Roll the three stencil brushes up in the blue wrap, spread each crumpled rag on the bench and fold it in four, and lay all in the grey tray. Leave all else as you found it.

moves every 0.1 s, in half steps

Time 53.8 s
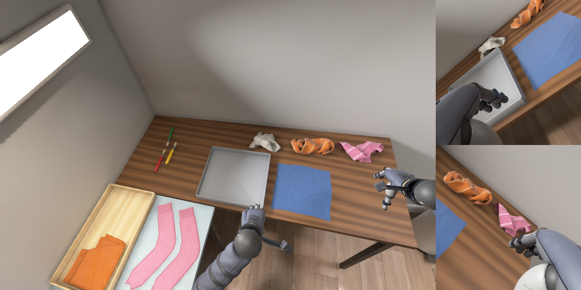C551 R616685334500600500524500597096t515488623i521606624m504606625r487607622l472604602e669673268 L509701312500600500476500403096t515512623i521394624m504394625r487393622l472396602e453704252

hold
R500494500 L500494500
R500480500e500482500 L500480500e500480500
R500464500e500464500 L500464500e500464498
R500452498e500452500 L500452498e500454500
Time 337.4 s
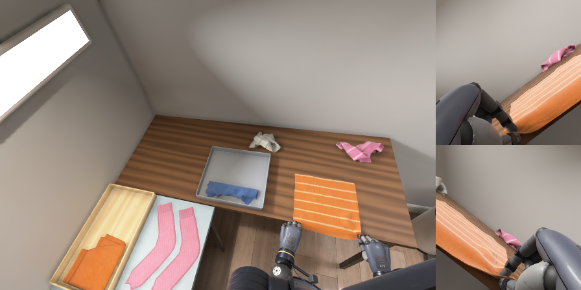C551 R608739309505571571504429570000t513541623i517551623m506545563r490543556l478542551e676690236 L550739324528571565472571435000t516460624i517447625m506455563r490457556l478458551e491710208

Re488516446
Re486516445
R498500500e482516445
Re480516445
Re476516445
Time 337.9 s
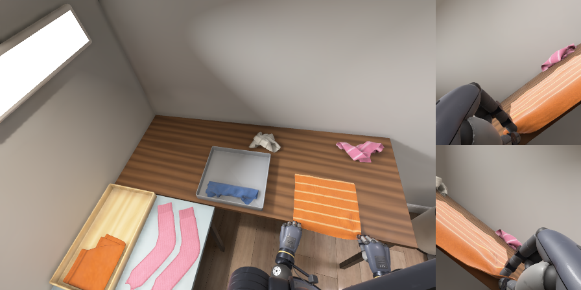C551 R608739309505571571504429571000t513541623i517551623m506545563r490543556l478542551e672694221 L550738324528571565472571435000t516460624i517447625m506455563r490457556l478458551e491710208

Re474516445
Re470516445
Re464518443
Re458518440
Re452518442
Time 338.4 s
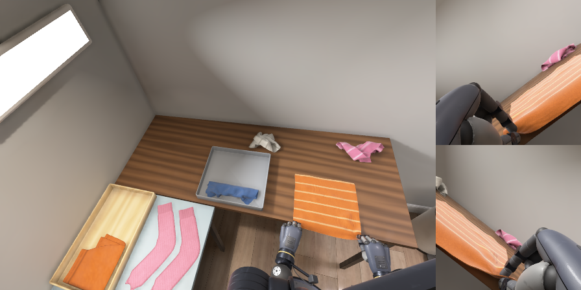C551 R608739309505571571504429571000t513541623i517552623m506545563r490543556l478542551e663699206 L550739324528571565472571435000t516460624i517447625m506455563r490457556l478458551e491710208

Re446518442
R498500500e440518444
Re434518445
Re426516447
Re420516451
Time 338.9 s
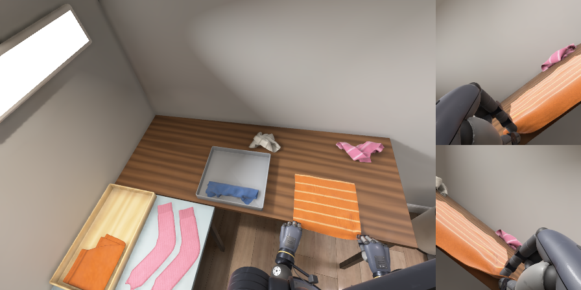C551 R608739309505571571504429571000t513541623i517551623m506545563r490543556l478542551e646703191 L550738324528571565472571435000t516460624i517447625m506455563r490457556l478458551e491710208

Re414514455
Re409512461
R500498502e405510468
Re401510476
Re397508482
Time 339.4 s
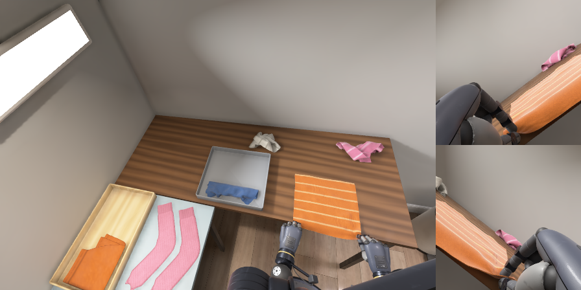C551 R608739309505571571504429571000t513541623i517551623m506545563r490543556l478542551e622706181 L550739324528571565472571435000t516460624i517447625m506455563r490457556l478458551e491710208

Re400504490
Re420500497
R500492502502498502500e444500500 L500494502500502498500
R502486502500496504500e458500502 L500486502498504498500
R502478502500494508500e456500504 L500476502498506496500
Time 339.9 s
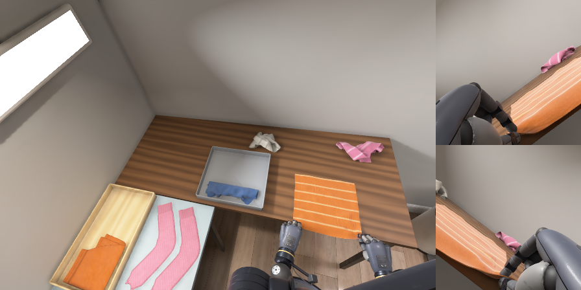C551 R608737309502571571504429571000t513541623i517551623m506545563r490543556l478542551e603707180 L550736324530571564471571435000t516460624i517447625m506455563r490457556l478458551e486711211

R502472504500492508500e462500507 L498468504496506492500
R502464506502490508500e470504511 L500464506494508492500
R504462508500492510500e477506513 L502460508494510492500
R505462514496492510500e473514525 L501458514492510494500
R507460520492492510500e473522539 L503456520488508496500
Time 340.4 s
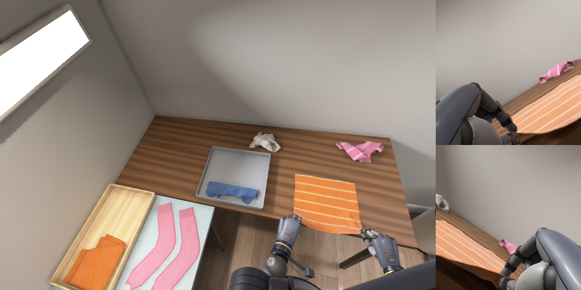C551 R609727311490572569504431572000t513541623i517551623m506545563r490543556l478542551e594708184 L551726326540572557471569434000t516460624i517447625m506455563r490457556l478458551e466713226

R507458526490490510500e484530549 L505456528486508495500
R509458530488492512500e504534554 L507458532484508495500
R511464532488492510500e520538561 L509460536484508497500
R511468536486494509500e532538565 L509464538484508499500
R510468542482496507500e539540580 L510466544480506503500
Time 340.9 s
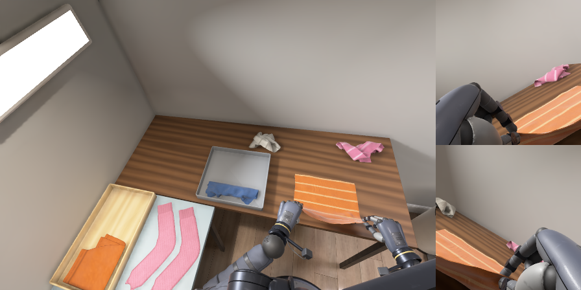C551 R610718320479578559505441581000t513541623i517551623m506545563r490543556l478542551e596717199 L553716335545578543468559426000t516460624i517447624m506455563r490457556l478458551e455713255

R512468546478498505500e547538594 L512468550476502505500
R512474550474498505500e558534604 L514472555476502507500
R514476555474498505500e570526611 L516476557476502509500
R514480555474498505500e576514607 L516480557476502509500
R514486555474500503500e578502601 L516486557476502509500
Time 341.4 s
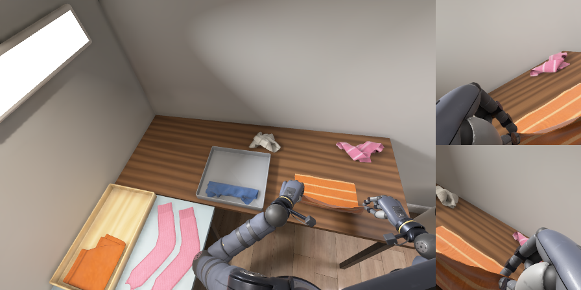C551 R614712333475589539505461592000t513541623i517551623m506545563r490543556l478542551e612725226 L556710349540589524463539416000t516460624i517447624m506455563r490457556l478458551e460710284

R512494552472500501500e578492599 L514494557474500511500
R510502552468500499500e576482597 L514500555471498515500
R512508552466500497500e571474595 L516506553471498519500t503471486
R512512552466502497500e549470592 L516512553471500519500
R510514548466502497500 L514516553471500519500
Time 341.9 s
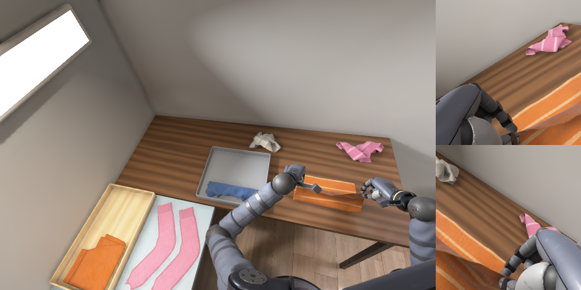C551 R617714346477597511506490599000t513541623i517551623m506545563r490543556l478542551e630720252 L560712362526597499460510409000t516460624i517448624m506455563r490457556l478458551e472704305

R508516546466500497500 L512518550473500519500
R508518544468500497500e523464575 L512520544475500519500
R508520542470500497500e532460565 L512522540475500517500
R509524536472500495500e522460557 L513524538477500517500
R509528534472498495500i504477488 L513528536477500517500
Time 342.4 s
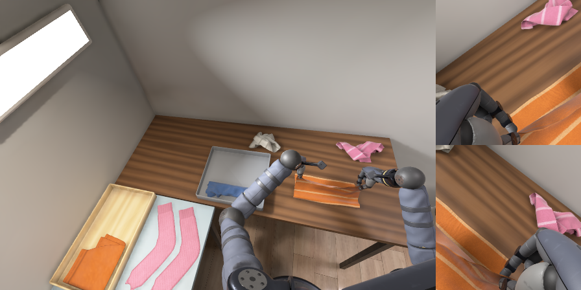C551 R619720356481597483506519598000t513541623i517551623m506545563r490543556l478542551e635710271 L562718373509597476460481410000t516460624i517448624m506455563r490457556l478458551e485696318

R505532532474498495500 L511534534479500515500
R505534530474498495500 L507538530479502515500
R503528522478500497500t506528487i504477487 L505534522483502513500
R501520516486500497500e505478526 L505524516488500510500
R502512506494500498500 L502512508494500506500
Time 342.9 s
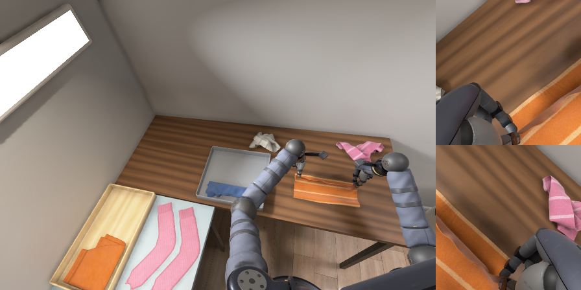C551 R620726362483592465505537593000t513540623i518550623m506545563r490543556l478542551e635703283 L564726379499592461463463415000t516460624i517448624m506455563r490457556l478458551e497690324

L500502502
R498500500500500500500
hold
Rt506528486
hold
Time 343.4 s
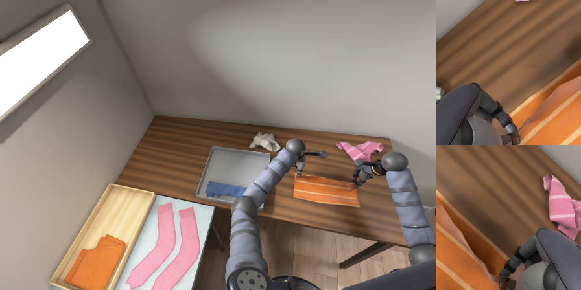C551 R620727362484592464506537593000t513540623i518550623m506545563r490543556l478542551e635702283 L564726379498592460463462415000t516460624i517448624m506455563r490457556l478458551e498689324

hold
hold
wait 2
R502504502498500500500 L502506502500500502500
R502510506496500500500 L502512506498500504500
R502516512492498498500 L504518510494500504500
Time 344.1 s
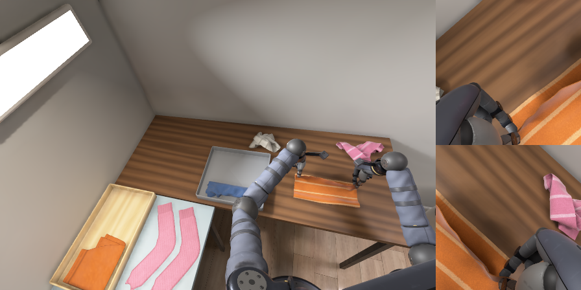C551 R620728362484591463506539592000t513540623i518550623m506545563r490543556l478542551e635702284 L564727379497591460463461415000t516460624i517448624m506455563r490457556l478458551e499689324

R503522514490498498500e505482518 L503524514492502506500
R503522516490498498500e509478518 L505526514494502506500
R505522514492500498500e507478518 L505524514494502506500
R502518512494500498500i504476487e503482516 L504518510496500506500
R502512508494500498500i504477487e504486512 L502512508496500504500i505526486
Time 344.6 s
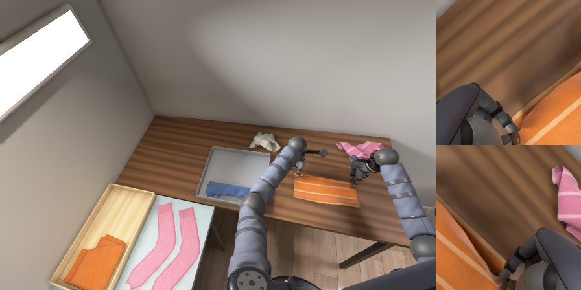C551 R621734366486588455505546589000t513540623i518550623m506545563r490543556l478542551e636696289 L565733383492588454465454419000t516460624i517448624m506455563r490457556l478458551e506685326

R502506504t505521491i503484492m500500502r500499502l500499501e504490508 Lt502478491i503519491m500500502r500501502l500501501
R502500504t503506498i500498499m500499507r500497504l501498505 L500500504t500494497i500504498m500501503r500501504l501502505
R502496502t502494501i498510502m500499506r500498508l501497506 L500496504t500506500i499492501m500501509r501503507l500501506
R500494502t503494501m500499508r500499505l501498506 L502496504m500501505r500502508l501502507
R500494504t504488501i498514502 L502494504t499511501i498486501m500500503r500501505
